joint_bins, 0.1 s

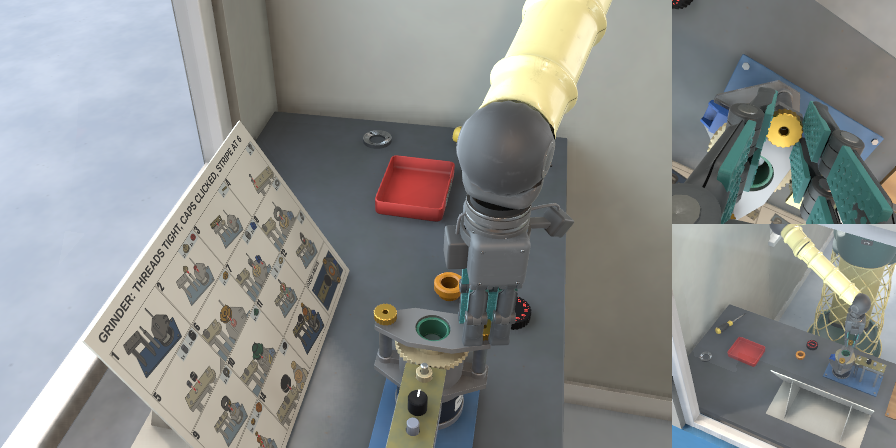R joints 109 20 62 94 -73 -68 -119, 763 29 174, 0 0 -100, -10 100 0, 23. Torso joints 733. Base. Camera 844 585 760, 11 -77 -63, -99 -10 -5

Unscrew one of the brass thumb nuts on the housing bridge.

128 128 128 128 128 128 129 0 128 128 128 128
